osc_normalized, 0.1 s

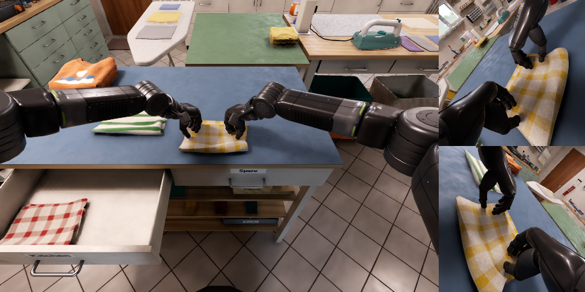R 610 -53 878, 2 1 -100, 80 60 2, 20, tips 15 29 125, 21 64 125, 4 64 125, -13 65 122, -27 67 109. L 616 96 879, 2 -1 -100, -78 63 -2, 19, tips 15 -30 125, 21 -64 125, 5 -64 125, -12 -65 121, -27 -67 109. Base. Head 0 46. Camera 92 0 1387, 67 0 -74, 0 -100 0

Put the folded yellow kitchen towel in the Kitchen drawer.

[0.000, 0.000, 0.000, 0.000, 0.000, 0.000, 0.53, 0.000, 0.000, 0.000, 0.000, 0.000, 0.000, 0.000, 0.000, 0.000, 0.000, 0.000, 0.000, 0.000, 0.000, 0.000, -0.007, -0.003, 0.000, 0.000, 0.000, 0.000, 0.54, 0.000, 0.000, 0.000, 0.000, 0.000, 0.000, 0.000, 0.000, 0.000, 0.000, 0.000, 0.000, 0.000, 0.000, 0.000, 0.000, 0.000, 0.000, 0.000, 0.000]
